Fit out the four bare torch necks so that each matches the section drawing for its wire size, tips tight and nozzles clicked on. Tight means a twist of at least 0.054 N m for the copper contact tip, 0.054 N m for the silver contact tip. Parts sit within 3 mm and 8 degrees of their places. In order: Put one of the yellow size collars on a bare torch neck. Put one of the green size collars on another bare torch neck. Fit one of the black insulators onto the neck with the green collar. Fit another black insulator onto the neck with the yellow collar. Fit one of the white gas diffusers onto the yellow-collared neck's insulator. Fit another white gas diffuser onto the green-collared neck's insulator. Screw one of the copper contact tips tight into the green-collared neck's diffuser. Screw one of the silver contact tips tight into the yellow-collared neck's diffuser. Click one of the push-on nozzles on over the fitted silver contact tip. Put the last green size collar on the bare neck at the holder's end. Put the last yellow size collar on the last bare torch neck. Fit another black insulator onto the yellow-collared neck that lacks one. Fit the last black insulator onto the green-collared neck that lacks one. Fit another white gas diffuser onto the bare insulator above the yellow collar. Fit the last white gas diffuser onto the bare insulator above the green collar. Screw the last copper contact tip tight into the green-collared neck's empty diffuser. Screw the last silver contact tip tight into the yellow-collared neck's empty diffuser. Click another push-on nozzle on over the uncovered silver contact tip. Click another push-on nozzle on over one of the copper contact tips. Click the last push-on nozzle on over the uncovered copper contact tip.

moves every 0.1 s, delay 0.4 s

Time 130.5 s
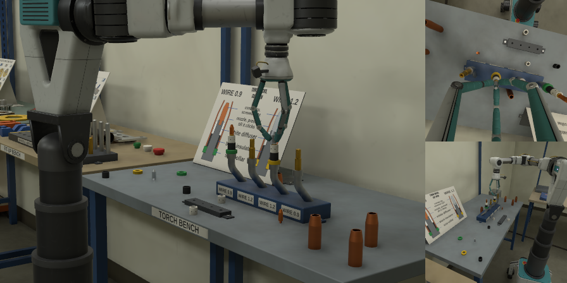C510 R542574690500600500468500595014t500487699i512507699m489507699e548495602

R498498500500427499500
R498498500500427500500
R498499500500428500500
R499499500500428500500e500499498
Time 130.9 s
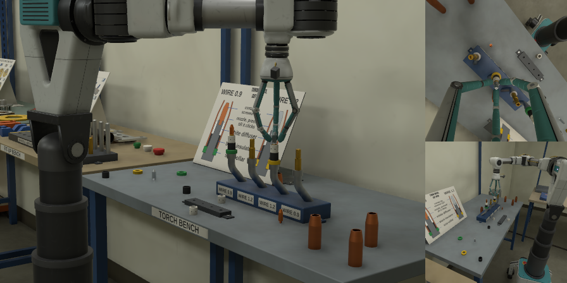C510 R542574690500600500414500552018t500485700i513507699m487508700e548495602

R499499500500428499500
R498498500500427499500
R498499500500427500500
R498499500500428500500
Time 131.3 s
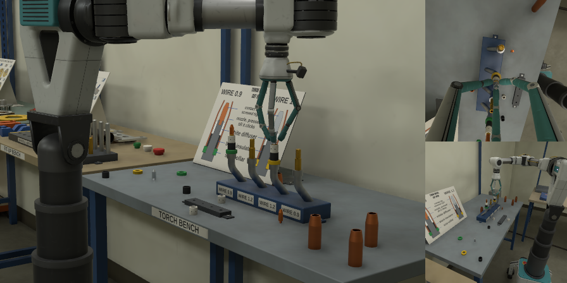C510 R542574690500600500406500466018t500485700i513507699m487508700e548495602

R498499500500428500500e500499498
R498499500500428500500
R498498501500427500500
R499499500500427500500
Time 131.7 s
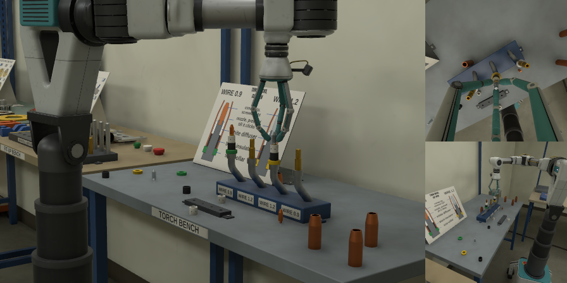C510 R542573690500600500468500405018t500485700i513507699m487508700e548495602

R499499500500428500500e500499497
R499499500500428500500
R498498500501428500500
R498499500500428500500
